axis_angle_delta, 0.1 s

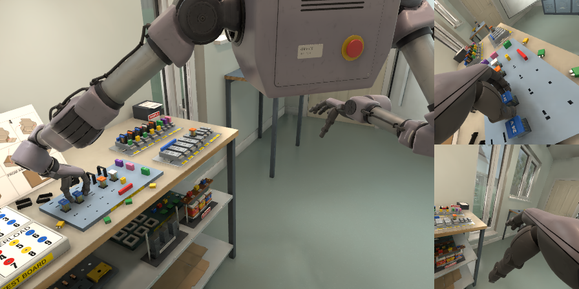R 316 -239 211, 45 38 -81, 89 -17 42, 96, tips 15 -12 123, 26 105 124, 5 106 125, -16 106 122, -40 102 103. L 339 608 39, 0 0 -100, -73 69 0, 33, tips 15 -23 124, 23 -71 125, 5 -71 125, -11 -40 67, -27 -38 60. Base. Camera -650 342 655, 88 -19 -44, -23 -97 -3

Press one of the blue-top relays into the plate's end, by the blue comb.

right position: 0.0 0.0 0.0; index: 0.0 0.0 0.0; ring: 0.0 0.0 0.0
left position: 0.1 -0.1 0.0; gripper: 3.3; thumb: 0.0 0.0 0.0; index: 0.0 0.1 0.0; middle: 0.0 0.0 0.0; ring: 0.0 0.0 0.0; little: 0.0 0.0 0.0
base: 0.0 0.0 0.0
